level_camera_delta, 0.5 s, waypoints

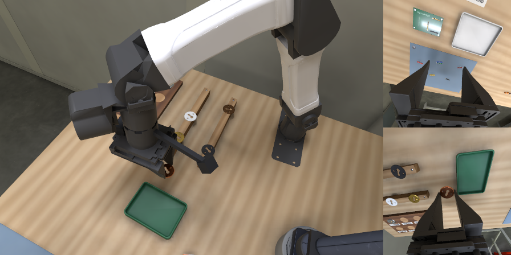R -29 490 246, -1 100 0, -39 -1 -92, 31. L -237 447 -46, 6 100 0, -34 2 -94, 75. Camera 557, 4 81 58, 100 -5 0

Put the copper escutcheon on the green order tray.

R479529435500499499498
